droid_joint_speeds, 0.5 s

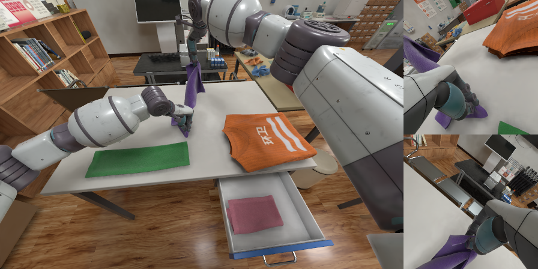R joints 123 13 -85 45 77 -70 24, 1021 -44 1048, -14 -3 -99, 98 17 -14, 0, tips 22 48 154, 29 67 154, 6 65 154. L joints 92 41 -71 109 54 -62 26, 722 25 841, 0 0 -100, -76 65 0, 0, tips 18 -52 152, 35 -59 154, 6 -60 153. Torso joints 401. Base. Head -6 49. Camera 225 -8 1349, 66 -6 -75, -10 -100 0

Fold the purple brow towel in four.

[-0.02, 0.09, -0.01, 0.18, -0.05, 0.05, 0.10, 1.00, 0.000, 0.000, 0.000, 0.000, 0.000, 0.000, 0.000, 0.000, 0.000, 0.00, -0.02, 0.00, -0.04, -0.02, 0.01, 0.01, 1.00, 0.000, 0.000, 0.000, 0.000, 0.000, 0.000, 0.000, 0.000, 0.000, 0.000, 0.000, 0.000, 0.000, 0.00, 0.00]
